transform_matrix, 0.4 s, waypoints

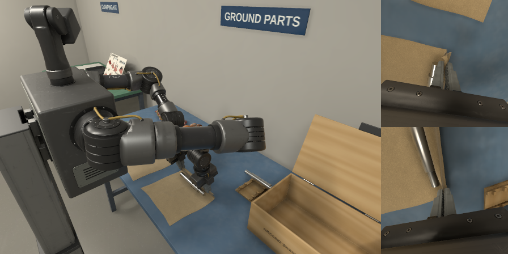R 465 -187 51, 24 -1 -97, 97 -1 24, 2. L 468 14 51, 24 0 -97, 97 -1 24, 6. Base. Camera -59 -743 803, 53 69 -49, 78 -62 -1
right matrix: 0.017 0.970 0.243 0.465 1.000 -0.015 -0.009 -0.187 -0.005 0.243 -0.970 0.051; gripper: 0.002
left matrix: 0.014 0.971 0.237 0.468 1.000 -0.014 0.000 0.014 0.004 0.237 -0.971 0.051; gripper: 0.006
base: 0.000 0.000 0.000

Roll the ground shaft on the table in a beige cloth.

right matrix: 0.016 0.935 0.353 0.443 1.000 -0.014 -0.009 -0.186 -0.004 0.353 -0.936 0.048; gripper: 0.004
left matrix: 0.012 0.936 0.352 0.446 1.000 -0.013 -0.001 0.014 0.003 0.352 -0.936 0.048; gripper: 0.005
